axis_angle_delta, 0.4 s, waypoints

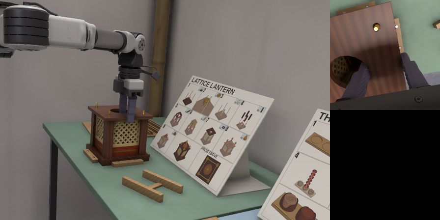R 596 -185 147, -1 1 -100, 2 -100 -1, 50. Base. Camera 160 -1197 420, 48 85 -22, 88 -47 9

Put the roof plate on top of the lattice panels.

gripper: 6.8
base: 0.0 0.0 0.0
